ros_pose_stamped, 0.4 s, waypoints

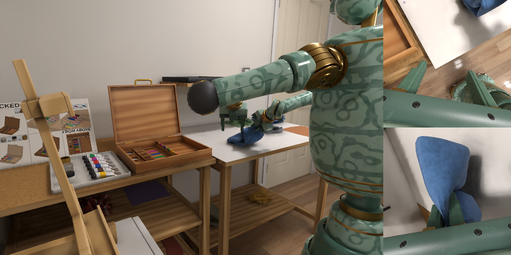R 567 3 94, 75 7 -66, -65 -6 -75, 8. L 425 237 161, 38 -28 -88, -58 -81 0, 70. Base. Camera -382 841 397, 87 -44 -23, -45 -89 0
right_pose: {position: {x: 0.5675, y: 0.0034, z: 0.0938}, orientation: {x: -0.672, y: 0.614, z: -0.279, w: 0.306}}
right_gripper: {position: 0.0083}
left_pose: {position: {x: 0.4251, y: 0.2369, z: 0.1612}, orientation: {x: 0.924, y: -0.296, z: 0.229, w: 0.076}}
left_gripper: {position: 0.0702}
base: {forward: 0.0000, left: 0.0000, turn_left: 0.000}

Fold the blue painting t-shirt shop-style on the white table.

right_pose: {position: {x: 0.5304, y: 0.0001, z: 0.0900}, orientation: {x: -0.654, y: 0.601, z: -0.312, w: 0.337}}
right_gripper: {position: 0.0041}
left_pose: {position: {x: 0.4249, y: 0.2367, z: 0.1613}, orientation: {x: 0.924, y: -0.296, z: 0.229, w: 0.076}}
base: {forward: 0.0001, left: -0.0001, turn_left: 0.000}
